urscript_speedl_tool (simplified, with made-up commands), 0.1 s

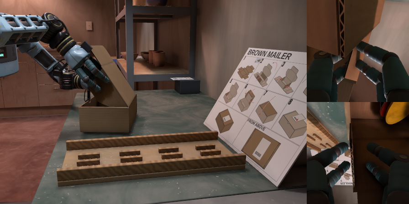R -158 142 839, 68 73 3, -4 0 100, 28, tips 19 -23 131, 19 22 131, -19 23 131, -19 -22 131. L -158 181 1044, 91 -3 -41, 41 12 90, 0, tips 18 4 129, 19 -8 131, -19 -10 132, -19 3 129. Base. Camera 306, 0 24 97, 100 0 0

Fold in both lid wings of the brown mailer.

right: speedl(in_tool([-0.007, -0.118, -0.081, 0.00, 0.00, 0.00]), a=5)
right: rq_move(151)
right: set_thumb([0.000, 0.000, 0.000])
right: set_index([0.000, 0.000, 0.000])
right: set_middle([0.000, 0.021, 0.001])
right: set_ring([0.000, 0.000, 0.000])
left: speedl(in_tool([0.000, 0.000, 0.000, 0.00, 0.00, 0.00]), a=5)
left: rq_move(255)
left: set_thumb([0.000, 0.000, 0.000])
left: set_index([0.000, 0.000, 0.000])
left: set_middle([0.000, 0.000, 0.000])
left: set_ring([0.000, 0.000, 0.000])
set_base([0.000, 0.000, 0.00])
